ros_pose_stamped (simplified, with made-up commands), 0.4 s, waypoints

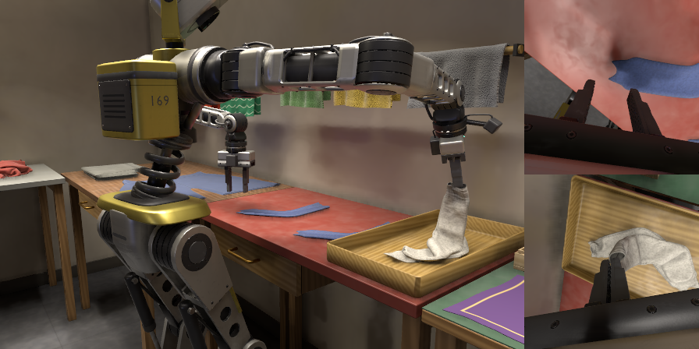R 424 -533 931, 33 -6 -94, -90 -33 -29, 2. L 333 108 842, 0 0 -100, 38 -92 0, 45. Base. Camera -580 -852 1130, 72 67 -18, 68 -73 -2
right_pose: {position: {x: 0.4240, y: -0.5331, z: 0.9309}, orientation: {x: -0.800, y: 0.576, z: -0.153, w: 0.071}}
right_gripper: {position: 0.0018}
left_pose: {position: {x: 0.3332, y: 0.1084, z: 0.8422}, orientation: {x: 0.981, y: 0.195, z: 0.002, w: 0.000}}
left_gripper: {position: 0.0451}
base: {forward: 0.0000, left: 0.0000, turn_left: 0.000}

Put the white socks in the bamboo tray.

right_pose: {position: {x: 0.4969, y: -0.5109, z: 0.8405}, orientation: {x: -0.798, y: 0.597, z: -0.053, w: 0.059}}
right_gripper: {position: 0.0008}
left_pose: {position: {x: 0.3333, y: 0.1083, z: 0.8424}, orientation: {x: 0.981, y: 0.195, z: 0.001, w: 0.000}}
base: {forward: 0.0001, left: 0.0000, turn_left: 0.000}
